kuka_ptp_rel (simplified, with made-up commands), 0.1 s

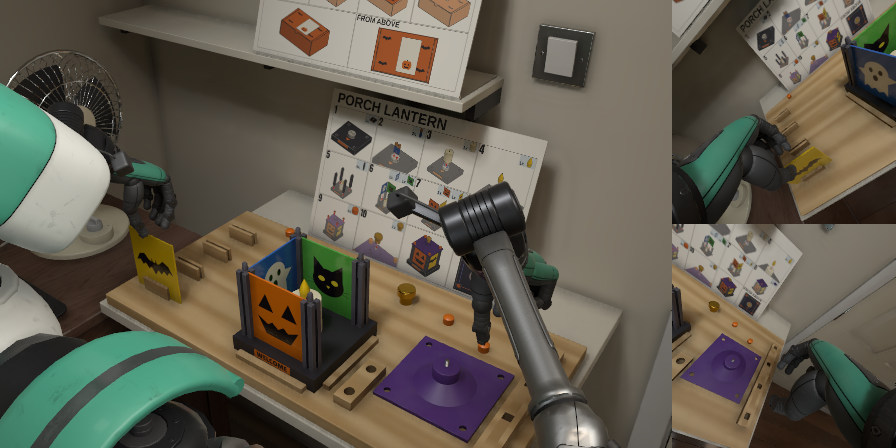R joints 90 77 -68 121 -110 78 -133, 493 -292 1045, 0 0 -100, 100 -6 0, 40, tips 15 19 124, 24 74 126, 7 74 125, -10 40 66, -21 40 59. L joints 116 86 -104 130 69 -65 45, 455 283 993, 0 0 -100, -100 7 0, 23, tips 15 -28 125, 21 -65 126, 4 -66 125, -12 -66 121, -28 -68 109. Torso joints 242. Base. Camera -119 -508 1556, 69 51 -52, 59 -81 0

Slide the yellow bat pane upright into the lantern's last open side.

R: GRIP(40.1)
L: PTP_REL {A1 -1.25, A2 0.05, A3 -0.67, A4 0.16, A5 -1.65, A6 1.24, A7 0.76}
L: GRIP(11.7)
L: SET_thumb({thumb_x 0.0, thumb_y -1.4, thumb_z 0.0})
L: SET_index({index_x 0.0, index_y 1.4, index_z 0.0})
L: SET_middle({middle_x 0.0, middle_y 1.5, middle_z 0.0})
L: SET_ring({ring_x 0.0, ring_y 1.2, ring_z 0.0})
L: SET_little({little_x 0.0, little_y 1.5, little_z 0.0})
